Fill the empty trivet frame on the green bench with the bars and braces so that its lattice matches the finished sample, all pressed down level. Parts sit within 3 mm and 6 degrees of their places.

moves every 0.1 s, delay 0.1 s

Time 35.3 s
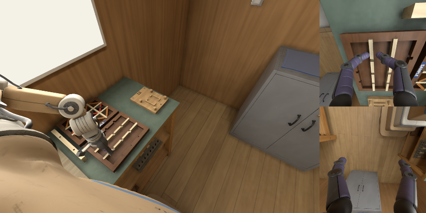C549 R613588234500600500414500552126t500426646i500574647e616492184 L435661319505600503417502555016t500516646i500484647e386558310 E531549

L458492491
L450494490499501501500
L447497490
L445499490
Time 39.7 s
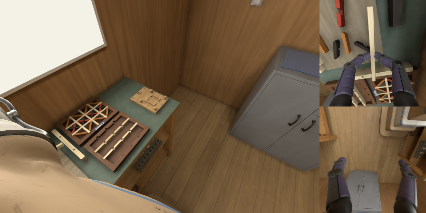C549 R613588234500600500414500552126t500426646i500574647e616492185 L373655311501600500434501575003t500510645i500490646e381529305 E531549

L541499520500519500500
L541499520499519500500
L541499521499519500500
L541500520500518499500
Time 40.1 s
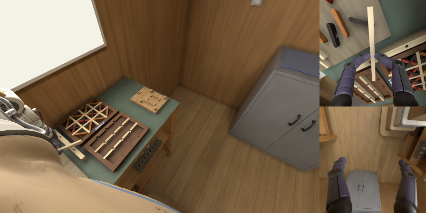C549 R613588234500600500414500552126t500426646i500574647e616492185 L390656321500600499459501591003t500510645i500490646e381532307 E531549

L541499519500518499500
L540498520500519500500
L541498521500519500500
L540499520499518500500
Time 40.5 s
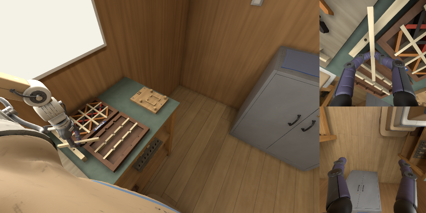C549 R613588234500600500414500552126t500426646i500574647e616492185 L408656330501600499485502599003t500510645i500490646e382542308 E531549

L540499519499519501500
L541499519500519501500
L541503520500519500500e526540516
L540508520500519500500e532536519
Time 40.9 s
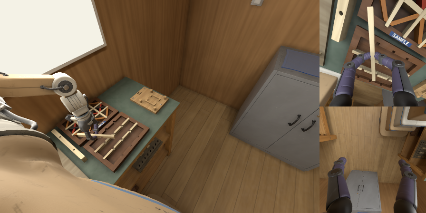C549 R613588234500600500414500552126t500426646i500574647e616492184 L426656339500600498514502599003t500510645i500490646e389560312 E531549

L540505519500519500500e535528521
L540501519500518500500e537517523
L538500518500517501500e537508524
L534501516500516501500e536503522
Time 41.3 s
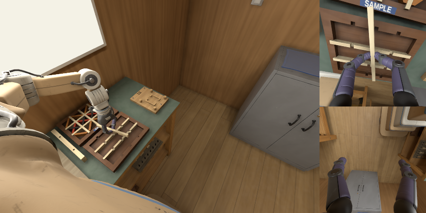C549 R613588233500600500414500552126t500426646i500574647e616491184 L442658348499600497540503592003t500510645i500491646e404568322 E531549

L528502514500513500500e531501517
L522502511500510500500e524499512
L513502506501506500500e516500508
L507501503501503500500
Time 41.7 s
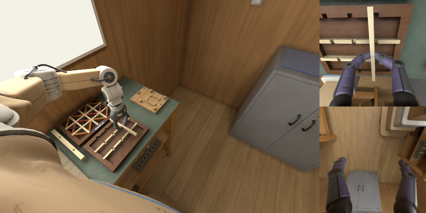C549 R613588233500600500414500552126t500426646i500574647e616492184 L452660353498600497554504584003t500510645i500491646e414568327 E531549

hold
hold
L500499499
L500499499
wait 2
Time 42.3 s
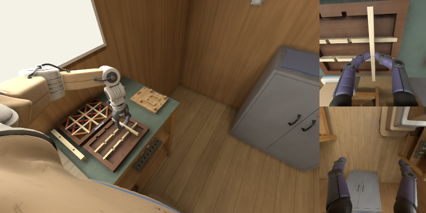C549 R613588233500600500414500552126t500426646i500574647e616492184 L453660354498600497555503584003t500510645i500491646e415568328 E531549

L499499499500501500500
hold
L500498499
hold
Li500542469
hold
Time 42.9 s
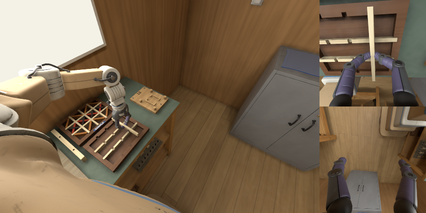C549 R613588233500600500414500552126t500426646i500574647e616491184 L453660354498600497555503583003t500510645i500491646e415568328 E531549

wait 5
L499501499
L499502499
L499502499
L499502499
L500502499
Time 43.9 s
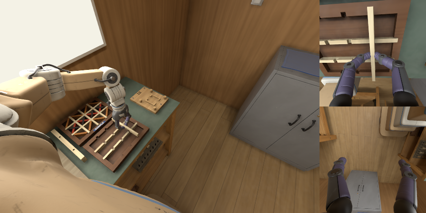C549 R613588233500600500414500552126t500426646i500574647e616491184 L452661354498600497555503583003t500510645i500491646e415569328 E531549

L500502499
L500502499
L500503499
L500503499
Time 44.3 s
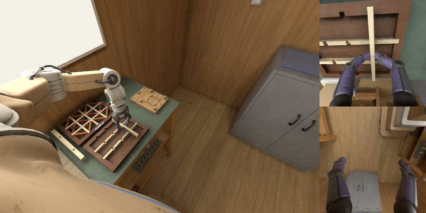C549 R613588233500600500414500552126t500426646i500574647e616491184 L453663354498600497555503583003t500510645i500491646e416570327 E531549

L499503499
L499504499
L500504499
hold
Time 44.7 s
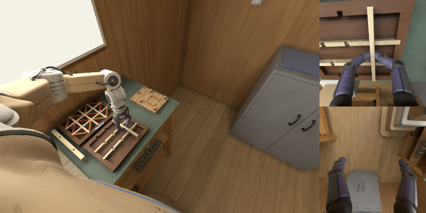C549 R613588233500600500414500552126t500426646i500574647e616492184 L452665354498600497556503583003t500510645i500491646e416571327 E531549

Lt500473484i500542468
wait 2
L500501499
L500503499t500479489i500534478
L499503499t500493497i500513494
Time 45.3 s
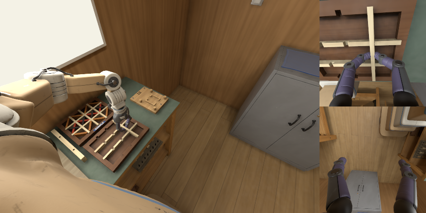C549 R613588233500600500414500552126t500426646i500574647e616491184 L453666354498600497555503583003t500510645i500491646e417571327 E531549

L499502499t500501500i500499500
Lt500503500i500497500
Lt500504500i500496500
L500500499
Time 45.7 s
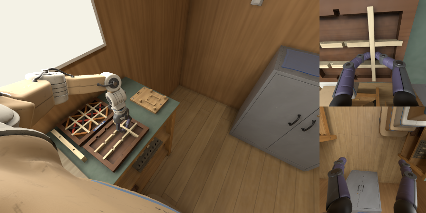C549 R613588233500600500414500552126t500426646i500574647e616492184 L452667354498600497555503583009t500513645i500488646e417572327 E531549

Lt500502500i500496500
L500496499
L499492499500499501500t500501500
L499485498t500501500
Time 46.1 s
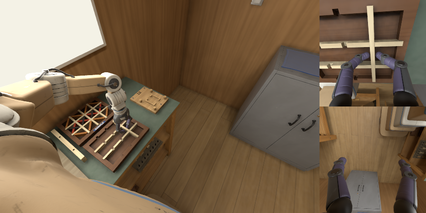C549 R613588233500600500414500552126t500426646i500574647e616491184 L452667354498600497555504583015t500516645i500484646e417571327 E531549

L498481496500499500500t500501501
L494484490500496500500t500501501
L490490483500493500500
L484494473500489499500
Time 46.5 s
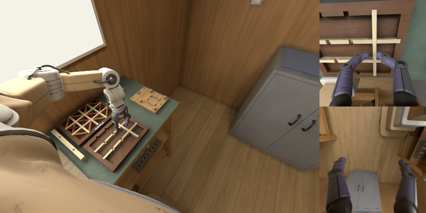C549 R613588233500600500414500552126t500426646i500574647e616491184 L451661351498600497551503586017t500517646i500484646e411568326 E531549

L479496465500486499500
L475497459500483500500
L474498457500481500500
L474499457500481500500
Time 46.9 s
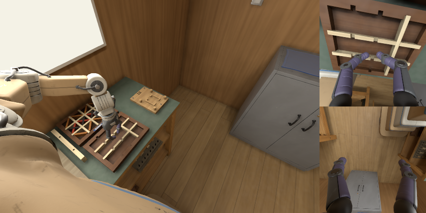C549 R613588233500600500414500552126t500426646i500574647e616492184 L442659336499600498531502595017t500517646i500484646e397564319 E531549

L474499456500481499500
L473499456500481499500
L473499456500481500500
L473499456500481500500
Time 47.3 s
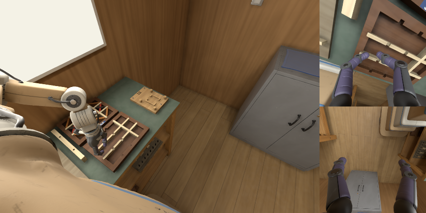C549 R613588234500600500414500552126t500426646i500574647e616492184 L430660317500600498502502600017t500517646i500483646e386556311 E531549

L474499457500482499500
L474499455500482499500
L474499456500481500500
L474499455500481500500
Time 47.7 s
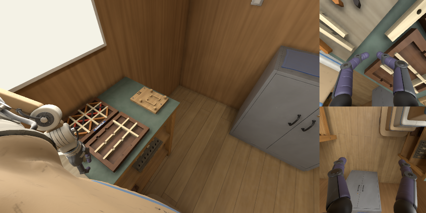C549 R613588234500600500414500552126t500426646i500574647e616492185 L419660298500600498475502597017t500517646i500483646e380547306 E531549

L474499457501481499500
L474499457501481499500
L474499458501481500500
L474499457501481500500
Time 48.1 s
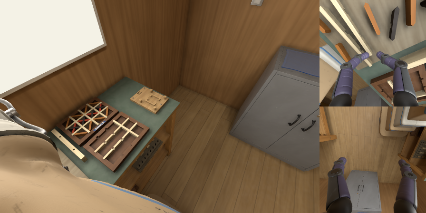C549 R613588234500600500414500552126t500426646i500574647e616492185 L408660279500600498448502585017t500517646i500483646e378545303 E531549

L475499458501482500500
L476500460502482500500
L478501464502484500500
L481501469501486500500
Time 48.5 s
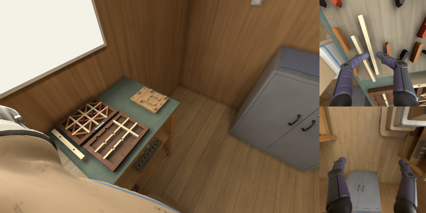C549 R613588234500600500414500552126t500426646i500574647e616492185 L397660261500600499427501568017t500517646i500483646e376554297 E531549

L487502477501490500500
L492502485500494500500
L496501491500496500500
L498500496
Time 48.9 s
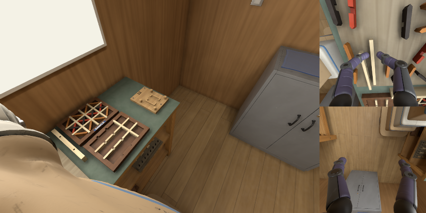C549 R613588234500600500414500552126t500426646i500574647e616492185 L392661253501600500419501558017t500517646i500483646e376558293 E531549

hold
hold
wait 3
L500500500
hold
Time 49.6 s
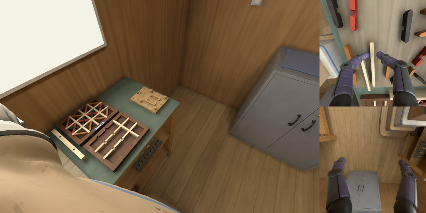C549 R613588234500600500414500552126t500426646i500574647e616492185 L392661252501600500418500557017t500517646i500483646e376558292 E531549

hold
hold
L500502498
L500505496
L500508497
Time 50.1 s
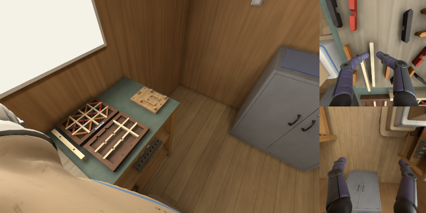C549 R613588234500600500414500552126t500426646i500574647e616492185 L392662252501600500418500557017t500517646i500483646e376559292 E531549

L500509499t500494500i500505500
L500507500
L500504499t500494500i500505500
Lt500494500i500505500
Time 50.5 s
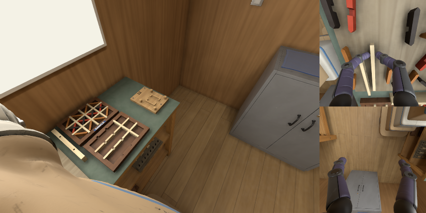C549 R613588234500600500414500552126t500426646i500574647e616492185 L392666252501600500418500557009t500512646i500487647e376561291 E531549

Lt500494498i500508497
L500499499t500483491i500525487
L500499499t500473483i500539474
L500496499t500472481i500541470
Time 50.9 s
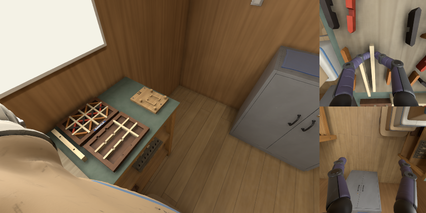C549 R613588234500600500414500552126t500426646i500574647e616492185 L392666251501600500418500557004t500509646i500489646e376561291 E531549

L500491500t500472481i500543469
L500484500t500472482
L501479502500501500500
L503482508500504500500t500473483
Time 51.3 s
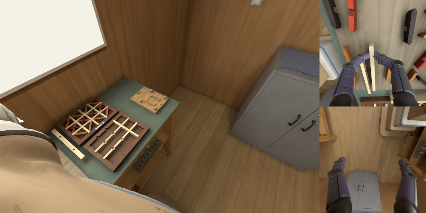C549 R613588234500600500414500552126t500426646i500574647e616492185 L392662252500600500418500557003t500508645i500489646e376557292 E531549

L506487515500507500500
L510492525501511500500
L513496533501515499500
L516498538500517499500
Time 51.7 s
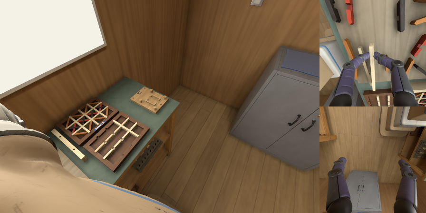C549 R613588234500600500414500552126t500426646i500574647e616492185 L395657260500600500426500568003t500508645i500489646e377550299 E531549

L517498540499518499500
L517498541500518499500
L517499542500519499500
L516499540499519499500
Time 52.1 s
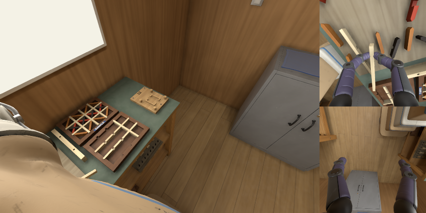C549 R613588234500600500414500552126t500426646i500574647e616491185 L402657278501600500447501585003t500508645i500489646e379540304 E531549

L516498541499519500500
L516498541500519500500
L515499541500519500500
L515499540499519500500
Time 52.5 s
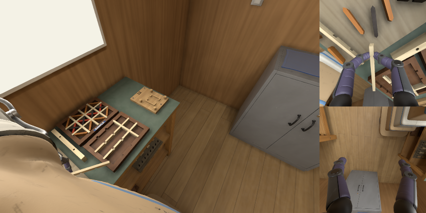C549 R613588234500600500414500552126t500426646i500574647e616491185 L409657297502600500474501597003t500508645i500489646e380537306 E531549

L516498540499519500500
L517498541499519500500
L516499540499518500500
L516499541500519500500
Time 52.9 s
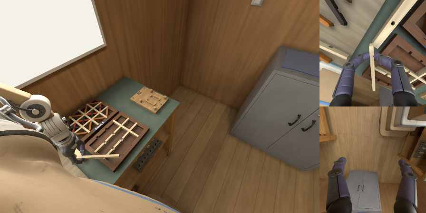C549 R613588234500600500414500552126t500426646i500574647e616492185 L416657315502600498502502600003t500508645i500489646e381545308 E531549

L516499540500519500500
L517499541500519500500e515526513
L517499542500519500500
L516501540500518500500
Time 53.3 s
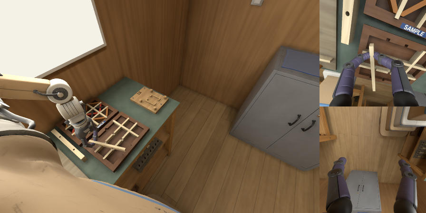C549 R613588234500600500414500552126t500426646i500574647e616492184 L423657333502600497530503595003t500508645i500489646e387555313 E531549

L514504535500516500500
L512505528500513501500
L510505521501511501500
L506505513501507500500
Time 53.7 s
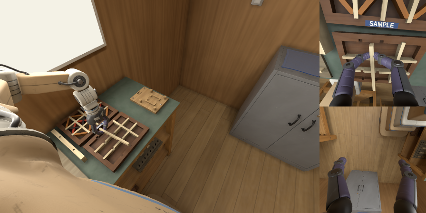C549 R613588233500600500414500552126t500426646i500574647e616492184 L429659348501600495551504586003t500508645i500489646e396564318 E531549

L503504507501503500500
L501502502501501500500
hold
hold
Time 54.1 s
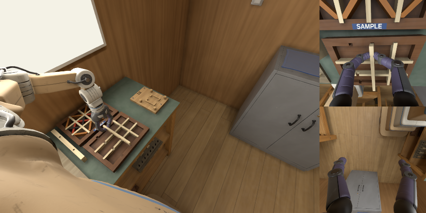C549 R613588233500600500414500552126t500426646i500574647e616492184 L430661351501600496555503584003t500508645i500489646e398565319 E531549

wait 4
Lt500473484i500543468
hold
L499498498
hold
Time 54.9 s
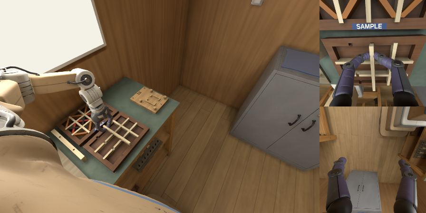C549 R613588233500600500414500552126t500426646i500574647e616491184 L430661351501600496555503584003t500508645i500489646e398565319 E531549

L500498499
hold
hold
L501498499498501501500
L502499499497501501500
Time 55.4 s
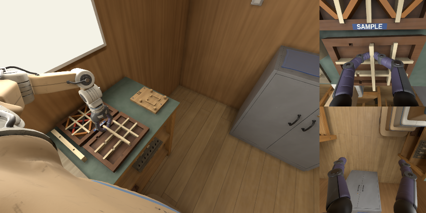C549 R613588233500600500414500552126t500426646i500574647e616492184 L430661351500600495555504583003t500508645i500489646e399565320 E531549

L502500499
L501500500500500501500
L500501499
L500502499
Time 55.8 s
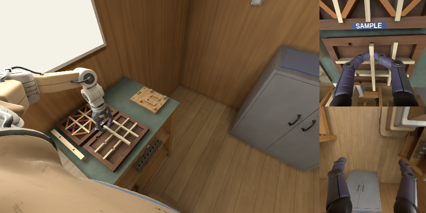C549 R613588233500600500414500552126t500426646i500574647e616491184 L431661351499600493556506583003t500508645i500489646e401566320 E531549

L500503499
L500503499
L500503499
L500503499
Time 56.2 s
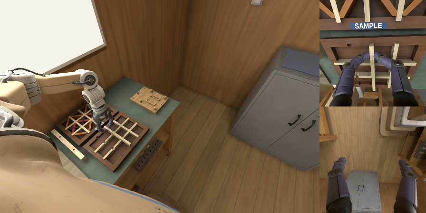C549 R613588233500600500414500552126t500426646i500574647e616492184 L431663351499600493555506583003t500508645i500489646e401567320 E531549

L500504498
L500504499
hold
hold
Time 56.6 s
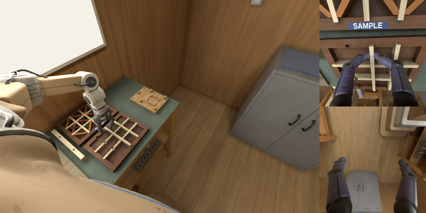C549 R613588233500600500414500552126t500426646i500574647e616492184 L431665351499600493556506583003t500508645i500489646e402568321 E531549

hold
L500501499
L499503499t500479489i500535478
L499503498t500493497i500513495
L499502498t500501500i500499500
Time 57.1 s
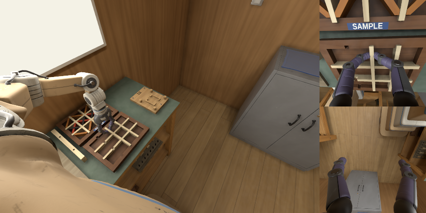C549 R613588233500600500414500552126t500426646i500574647e616492184 L430667351499600494555506583004t500509646i500489646e402569320 E531549

Lt500503500i500497500
Lt500504500i500496500
L500500498
L500499498t500504500
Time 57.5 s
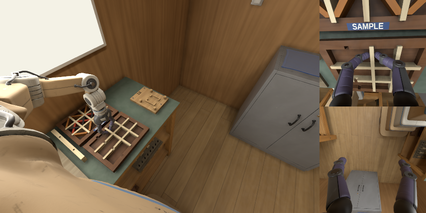C549 R613588233500600500414500552126t500426646i500574647e616492184 L430667351499600493555506583012t500513646i500484647e402569320 E531549

L500495499
L500491499t500503500
L500486498
L499483496500499500500
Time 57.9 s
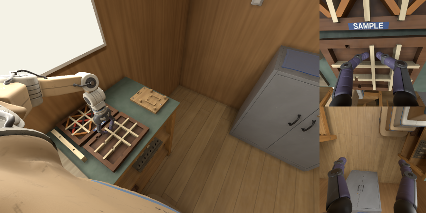C549 R613588233500600500414500552126t500426646i500574647e616491184 L430664350499600494555506583017t500517646i500484647e401568320 E531549

L499485492500496500500i500499500
L497489488500493500500
L495493481500490500500
L494496475500486500500
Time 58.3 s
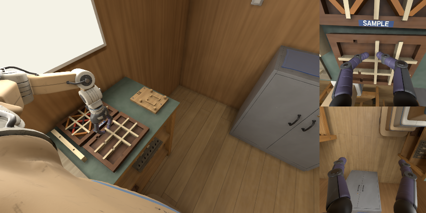C549 R613588233500600500414500552126t500426646i500574647e616491184 L429660346499600494547506588018t500517646i500483647e396564318 E531549

L493498470501483500500
L493498467501482499500
L493498467500483499500
L493498468500482500500
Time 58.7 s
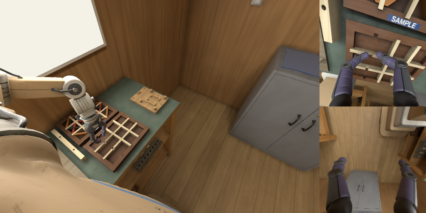C549 R613588233500600500414500552126t500426646i500574647e616492184 L426659333501600495523504597018t500517646i500483647e388558313 E531549

L493499468500481500500
L493499468500482500500
L492498467501482500500
L492498467501482500500
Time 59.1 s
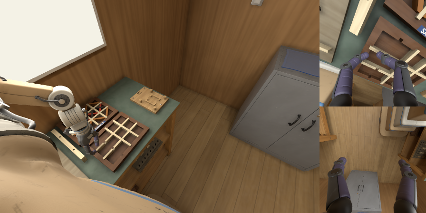C549 R613588234500600500414500552126t500426646i500574647e616492184 L423659319502600497495503600018t500517646i500483647e383552309 E531549

L493499468500482500500
L493499468500482500500
L492499467500482501500
L492499467501482501500
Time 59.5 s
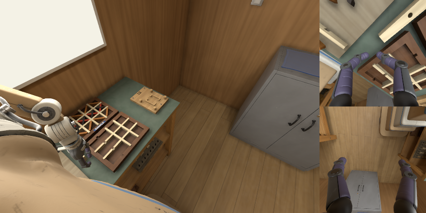C549 R613588234500600500414500552126t500426646i500574647e616492185 L420659305502600498468503595018t500517646i500483647e381547307 E531549

L493499468501483500500
L493498468500482500500
L493499467500482500500
L493499467501482500500
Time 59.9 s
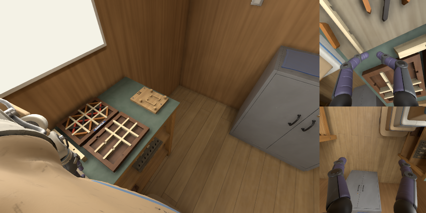C549 R613588234500600500414500552126t500426646i500574647e616492185 L417659291501600499443502582018t500517646i500483647e380546305 E531549

L493499468501483500500
L494499468500483500500
L494500470500483501500
L493501472501484501500
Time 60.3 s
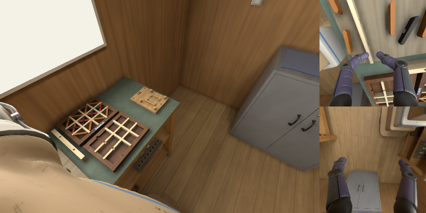C549 R613588234500600500414500552126t500426646i500574647e616492185 L414659278501600499424501565018t500517646i500483647e379549303 E531549

L494502477501487501500
L496501482501490500500
L498501489500494500500
L499501493500497500500
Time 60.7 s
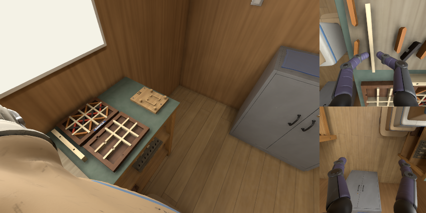C549 R613588234500600500414500552126t500426646i500574647e616492185 L413660270500600499415500553018t500517646i500483647e378553299 E531549

hold
L499499499500499500500
hold
hold
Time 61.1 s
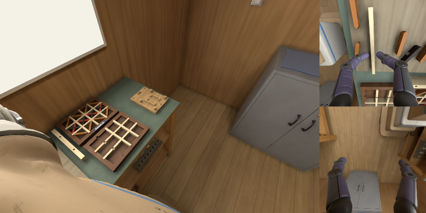C549 R613588234500600500414500552126t500426646i500574647e616492185 L412661270500600499414500551018t500517646i500483647e378554299 E531549

hold
L500503499
L500507499
L500510498
L500510499t500496500i500505500
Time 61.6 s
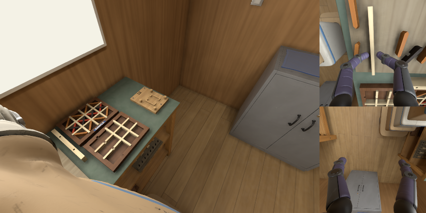C549 R613588234500600500414500552126t500426646i500574647e616492185 L412663270500600499414500551018t500517646i500483647e378556298 E531549

L499507499
L500503499t500496500i500505500
L500501499t500496500i500505500
Lt500496500i500505500
